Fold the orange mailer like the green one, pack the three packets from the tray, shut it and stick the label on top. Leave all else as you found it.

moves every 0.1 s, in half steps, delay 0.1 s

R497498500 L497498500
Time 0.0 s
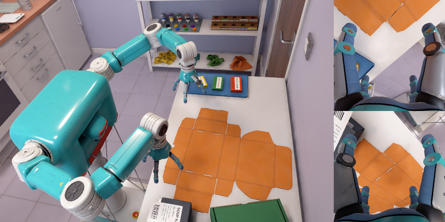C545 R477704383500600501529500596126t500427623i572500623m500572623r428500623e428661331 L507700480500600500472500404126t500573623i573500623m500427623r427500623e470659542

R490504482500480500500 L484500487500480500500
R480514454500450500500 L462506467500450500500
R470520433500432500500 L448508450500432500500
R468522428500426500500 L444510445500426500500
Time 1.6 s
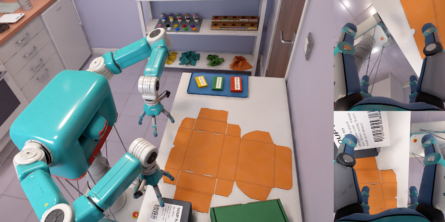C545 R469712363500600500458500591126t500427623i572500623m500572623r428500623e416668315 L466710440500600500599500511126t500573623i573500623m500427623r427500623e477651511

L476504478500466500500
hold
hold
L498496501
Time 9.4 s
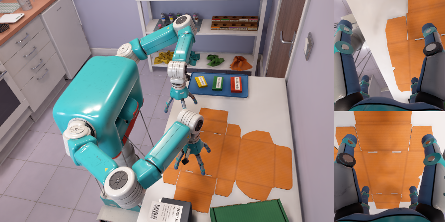C545 R505711391500600500454500589126t500427623i572500623m500572623r428500623e455667341 L497710464500600500596500530126t500573623i584500618m500427623r416500618e507650536

Li511500492r489500492
Li509500493r491500493
Li506500495r494500495
hold
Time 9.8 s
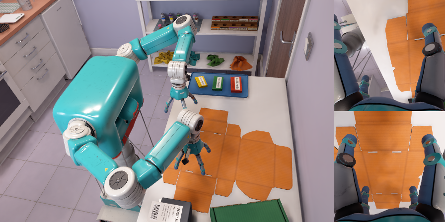C545 R505711391500600500454500589126t500427623i572500623m500572623r428500623e455667341 L497710464500600500596500530126t500573623i594500610m500427623r406500610e507650536

R514508514 L496502498500502500500t500497501m500504502r499500499
R543528539 L495508494499508498500t500489504i498500502m500517505r502500502
R562542558500498500500 L496514493499512498500t500495500i501500500m500505500r499500500
R569548564 L495516491499512498500
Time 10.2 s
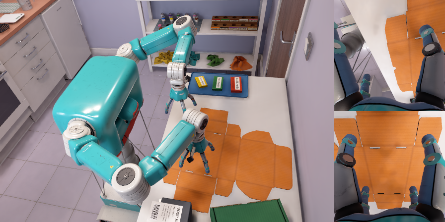C545 R513717399500600500454500589126t500427623i572500623m500572623r428500623e462670348 L497712463501600500597499525115t500565626i596500609m500437626r404500609e508651534

R568548563 L492516491500512497500m500496497
R567546561 L492514491500512497500t500499499m500500498
R562548558 L492514491499512498500t500497499m500503499
R551550549499498498500 L495516491499512498500t500495500i501500499r499500499
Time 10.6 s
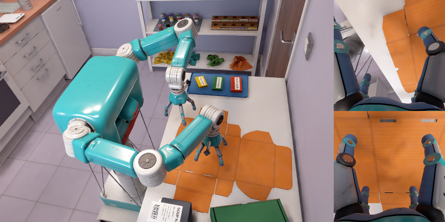C545 R528728412500600500453500589126t500427623i572500623m500572623r428500623e473676365 L496716461503600499599498516116t500565623i595500609m500436623r405500610e508653532

R535552533 L494516492500512497500t500495500m500504500
R521550519 L492514491500510497500m500504500
R509544508 L492514491500510497500m500505500
R500534503e500514503 L494516490499512498500t500498500m500505500
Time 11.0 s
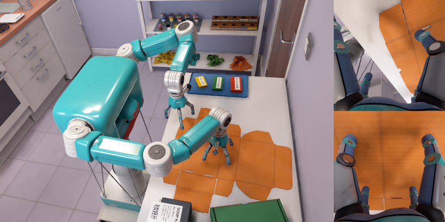C545 R534739417500600500453500588126t500427623i572500623m500572623r428500623e476682374 L495720459504600499600496508106t500560623i595500610m500440623r405500610e509655529

R501520510 L494516490500512500500t500495500m500505500
R503512526500496500500 L495514491502512499500t500497500m500505500
R506512539 L496516493500512497500t500492500m500505500
R507510546500496500500 L496516493499512498500t500498500m500505500
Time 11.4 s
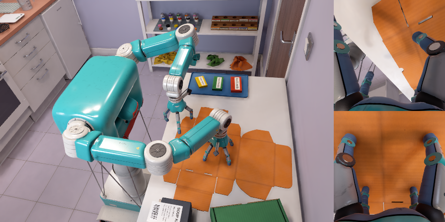C545 R535741421500600500451500587126t500426623i575500622m500573623r427500623e477683378 L494724457505600499600495498096t500556623i595500610m500446623r405500610e510657526

R507510546500494500500i497500501 L495516491499512498500t500492500m500505500
R506510547498494501500t500502501m500499501 L495514491500512497500t500499500m500505500
R506510547497494500500i495500502 L495516491500512497500t500492500m500505500
R506510547499494498500t500503501m500498501 L495516491499512498500t500498500m500505500
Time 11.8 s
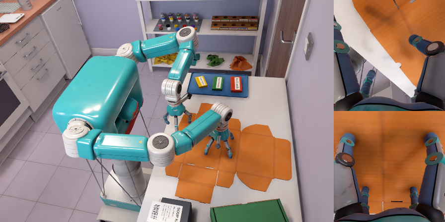C545 R537741428500600501449500586126t500425622i575500622m500574623r427500623e479683384 L493727455507600499599493491086t500551624i595500610m500451623r405500610e510659524

R504514536t500503501i495500502 L496514493499510498500t500492499m500505500
R501518520498498501500i494500503 L496514493500510497500m500505500
R499522508t500504502 L497514490502512499500t500493497m500505498
Ri493500503m500497501 L498514491502510499500m500505497
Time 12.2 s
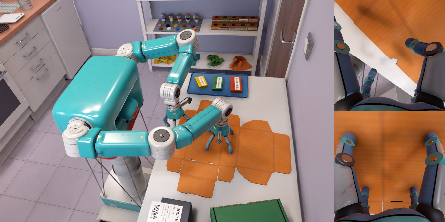C545 R538741434500600501447499585126t500426622i575500622m500574623r427500623e479683392 L491731453508600498598492481072t500542622i595500610m500457623r405500610e510662520

Rr501500501 L499510496499508498500t500494500i501500499m500510499r499500499
Rt500505502i492500503 Lt500499500m500501500
L503498500500500500500t500500499i502500498m500500499r498500498
Ri491500504m500496502r502500501 L503498500
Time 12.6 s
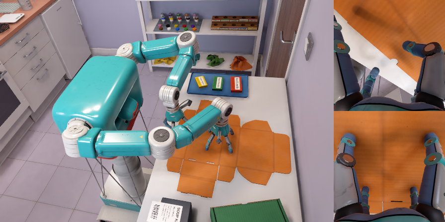C545 R538741434500600501447500585126t500426623i575500622m500574622r427500623e479683392 L491733452509600498597491478063t500539621i595500610m500462621r406500610e510663520

Rt500506502
Ri490500504
Rm500495502 Lm500499500
Rt500506502i489500503 L506500501
hold
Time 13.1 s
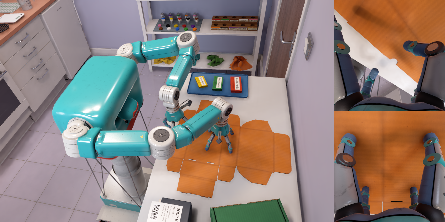C545 R538741434500600501447500585126t500426623i575500623m500574623r427500623e479683392 L491733452509600498597491478065t500539620i595500610m500461620r406500610e510663520

Rm500494502
Ri489500504r503500500
Rt500507502i488500504
Lt500498498i502500499m500503497r498500498
Rm500493503 L501500502500502500500t500495499i501500499m500507499r499500499
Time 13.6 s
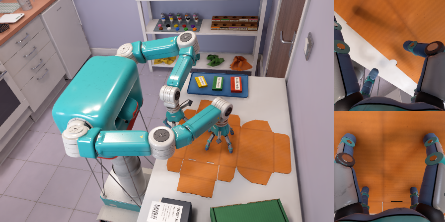C545 R538741434500600500447500585126t500426622i574500622m500574622r427500622e479683392 L492733452509600498597491478065t500539620i595500610m500461620r405500610e510663520

Ri487500505 L500500500500506500500t500499499i501500499m500502498r498500498
Rt500508503r503500502 L502504499500506500500t500497496m500503496r498500498
Ri487500505 L502510499500504500500t500496498i499500501m500505498r499500499
Ri486500505m500492503 L503516500t500500499i501500499m500500498r498500498
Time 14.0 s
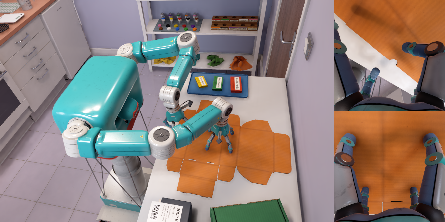C545 R538741434500600500447500585126t500426622i574500623m500574622r427500622e479683392 L492734452509600498596491475056t500536617i596500609m500466617r406500611e510664519

Rr504500502 L503520500t500498497m500503495
Rm500492504 L503524500t500498496i501500499
L503524500t500497496m500503496
Rt500508504i486500505 L503522500t500497497m500503499
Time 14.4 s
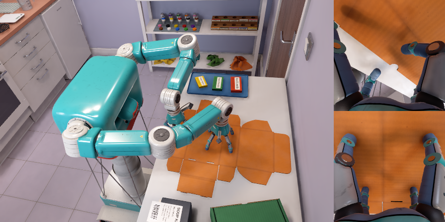C545 R538741434500600500447500585126t500427623i574500623m500574623r427500623e479683392 L492739452509600498596491474050t500532614i596500608m500469612r407500611e511667519

Rm500491503r504500502 L504522499
Ri486500505 L512514498t500498499
Rt500508503i486500504 L517506496t500499501m500502500
L522506495t500496500i497500503m500509497r499500499
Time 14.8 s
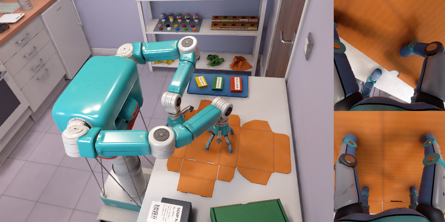C545 R538741434500600500447500585126t500427624i573500623m500573623r427500623e479683392 L493742452509600498596491474045t500530611i596500608m500472610r406500611e511669519

Rt500508502 L520506496500500500500t500491497i495500504m500516493r502500502
Ri486500504m500491503r505500502 L516506497i495500504r505500504
Ri486500504 Lt500498499i495500504m500512496r506500505
Rt500508502 Lt500506502i501500499m500499502r498500498
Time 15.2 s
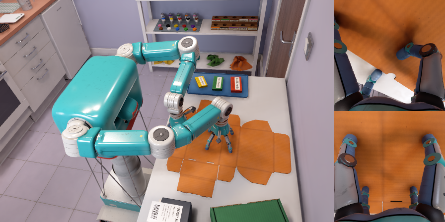C545 R538741434500600500447500585126t500428623i573500623m500573623r427500623e479683392 L494742451508600497596492474036t500522609i595500610m500472610r406500611e511669519

Li502500498
hold
R498526501 L513500500498500491500i501500499r497500497
R498528501t500507502r505500501 L511494501496500483500m500503502
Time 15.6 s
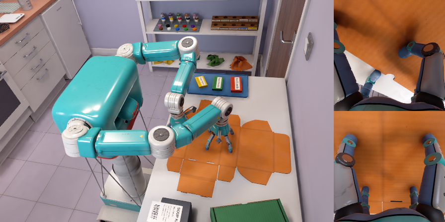C545 R538741434500600500447500585126t500428623i573500623m500573623r427500623e479683392 L495742451508600497596491474046t500528611i596500608m500469610r406500610e511669519

R498530501m500490503 L511492501495498478500r496500496
L511488501495498478500m500506501r497500497
L511478501493500472500m500508501e494468492
Rr506500502 L513468500492500468500m500510499
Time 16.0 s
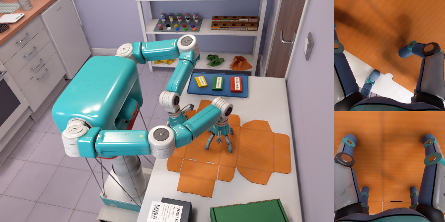C545 R538741434500600500447500585126t500428623i573500623m500573623r427500622e479683393 L496740451523597493594476475050t500529611i597500608m500465613r405500610e510664518

L516462497493500470500m500513497
Rt500507503 L522462495494500477500m500515495
Rr506500503 L529464494495500481500m500519493
Rm500489504 L533468493496498485500m500522492
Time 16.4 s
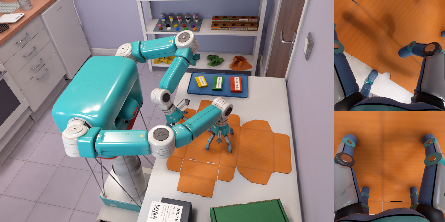C545 R538741434500600500447500585126t500427623i573500623m500573623r427500622e479683393 L498732450540591489587458476057t500529611i597500608m500458616r405500610e509658516

L543478493498498494500m500526490
Ri486500505 L553490495500500503500t500500501m500530489
Rm500490504 L569494505502498506500m500534487
L582492514502498506500m500536486
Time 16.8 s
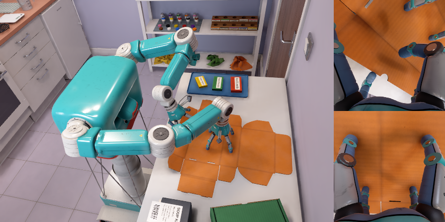C545 R538740434500600500447500585126t500429624i570500624m500570624r428500624e479683393 L503729450539591489588459475060t500529612i597500608m500455614r405500610e509657521

Rt500504501i491500503m500494503 L588496521m500537485
Rt500502501i494500502m500496502 L589504525m500535486e503504541
Rt500501500i497500501m500498501r502500501 L568514519m500507499e503508529
Rt500500499i498500501 L549512511499500496500m500488508e503510516
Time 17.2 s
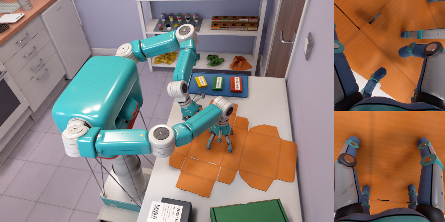C545 R538740434498600500447499585123t500431625i566500626m500567626r430500624e479683393 L519729455537592490589462476026t500529612i597500608m500490600r405500610e510658529

Rt500499499i499500500m500500499 L538518505m500482510
R495534504i501500500m500501500r501500500 L530518498499500496500t500500499m500486507
Rt500498500i502500499m500502499 L517510496
Rt500498500i503500499m500503499r500500499
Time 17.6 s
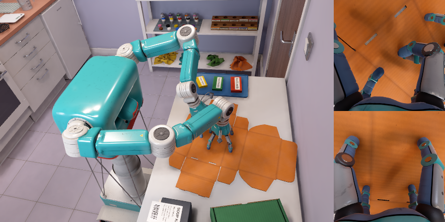C545 R538740434499600500447499585124t500430624i566500626m500568625r430500624e479683393 L526732456540591489588459476041t500529612i597500608m500474610r405500610e511661530

Rt500497500i504500499r499500500 L498496501500500503500m500498501
Rt500497499i505500498m500504498 L491492502
Ri506500498m500505498r499500500 L474474509502500509500
Ri506500498m500506498r498500499 L453456516506500516500
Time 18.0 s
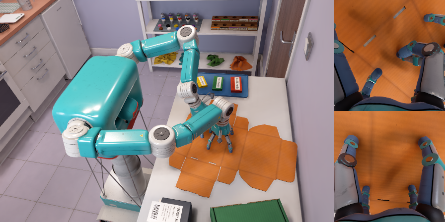C545 R538740434499600501447499585126t500429624i568500625m500568625r429500624e479683393 L526732456539592489588460476043t500529611i597500608m500472611r405500610e510660530

Rt500497498i506500498m500506498 L440440524506500523500
Rr498500499 L438436529507500528500
L460456521507500520500
Ri503500499m500504499r498500500 L485484507
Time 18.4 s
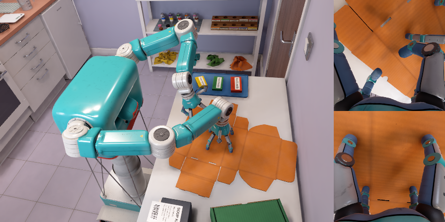C545 R538741434500600501447499585126t500427622i572500623m500572623r428500623e479683393 L512719461522597493594477474044t500529611i597500608m500472611r405500610e508653535

Rr498500500 L498496501
Rt500499500
L503500500
Rm500503498r497500499
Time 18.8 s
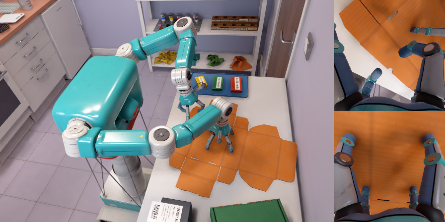C545 R538741434500600501447499585126t500426622i573500623m500573623r428500624e479683392 L511718462520598494594479474044t500529611i597500608m500472611r405500610e508653535

Rt500500501
Rt500501501
R491528505497496500500 L491506495500498500500
R484522508500490500500m500502499r497500498 L466518487500496503500
R475520513500484500500t500501500 L446528482501496504500
R470518514500482500500 L439532480501496504500e501504457
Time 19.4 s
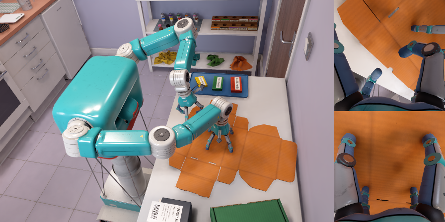C545 R537741435500600500443500582126t500425623i574500623m500575622r426500622e479683391 L506721460519598495595480476044t500529611i597500608m500472611r405500610e509654531

R472516513500482500500t500503501 L442534481501496502500e501508455
R473516512500482500500t500504501m500499501r501500501 L449534483501496502500e502514459
R478512511500486500500i499500500 L462534485
R485504507500492500500t500505502m500497502r503500502 L473534486500498503500
